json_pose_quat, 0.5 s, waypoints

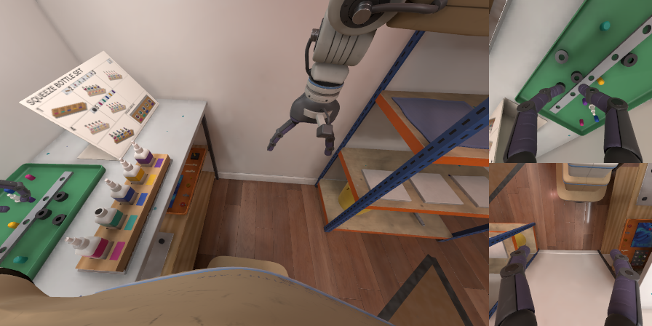R 397 -99 1067, 0 0 -100, 0 100 0, 126, tips 0 -74 146, 0 74 147. L 210 653 962, 8 6 -100, -75 66 -2, 25, tips 0 21 146, 0 -20 146. Base. Camera 95 11 1377, 61 7 -79, 11 -99 0
{"right": {"position": [0.397, -0.099, 1.067], "rotation": [0.000, 0.000, -1.000, 0.001], "gripper": 0.126, "thumb": [0.000, -0.074, 0.146], "index": [0.000, 0.074, 0.147]}, "left": {"position": [0.210, 0.653, 0.962], "rotation": [0.047, -0.412, 0.910, 0.012], "gripper": 0.025, "thumb": [0.000, 0.021, 0.146], "index": [0.000, -0.020, 0.146]}, "base": [0.000, 0.000, 0.000]}

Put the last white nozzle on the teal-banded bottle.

{"left": {"position": [0.256, 0.811, 0.910], "rotation": [0.185, -0.410, 0.889, 0.089], "index": [0.000, -0.021, 0.146]}}
